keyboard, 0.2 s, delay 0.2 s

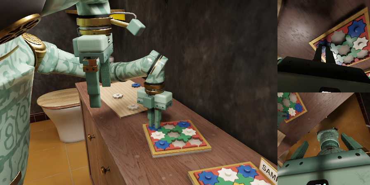R -86 169 457, 0 100 0, -4 0 -100, 110. L 45 380 685, 0 100 0, 81 0 -59, 13. Base. Camera 1169, -1 36 93, 100 3 0

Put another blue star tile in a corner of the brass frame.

L> z12
